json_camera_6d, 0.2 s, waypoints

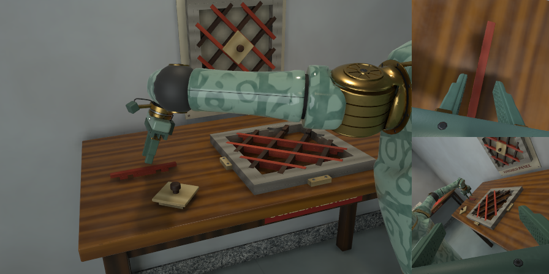R 817 -235 856, -94 8 33, 33 1 94, 110. L -163 52 1010, -31 91 26, -29 -35 89, 40. Base. Camera 484, -5 -92 -38
{"right": {"position": [0.817, -0.235, 0.856], "rotation": [-0.071, -0.997, 0.039, 0.327, 0.014, 0.945], "gripper": 0.110}, "left": {"position": [-0.163, 0.052, 1.010], "rotation": [-0.905, -0.197, -0.378, -0.294, -0.352, 0.888], "gripper": 0.040}, "base": [0.000, 0.000, 0.000]}

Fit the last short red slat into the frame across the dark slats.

{"right": {"position": [0.817, -0.235, 0.856], "rotation": [-0.070, -0.997, 0.038, 0.327, 0.013, 0.945], "gripper": 0.110}, "left": {"position": [-0.171, 0.081, 1.019], "rotation": [-0.905, -0.198, -0.377, -0.293, -0.355, 0.888], "gripper": 0.040}, "base": [0.000, 0.000, 0.000]}
